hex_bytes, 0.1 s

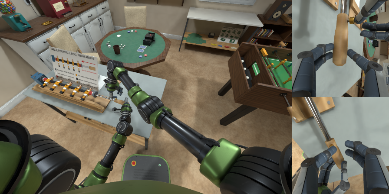R -214 633 460, 3 100 6, 55 -7 83, 18, tips 0 -17 145, 12 18 146, -12 18 146. L -158 672 409, -24 60 76, 22 -73 64, 29, tips 0 24 145, 12 -22 146, -12 -23 146. Base. Camera 1543, 0 82 57, 100 0 0

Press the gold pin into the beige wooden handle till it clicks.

800800800800800800A1E800800800800800800800800800800800800800800800B458008288018007E58008007E3801800800800
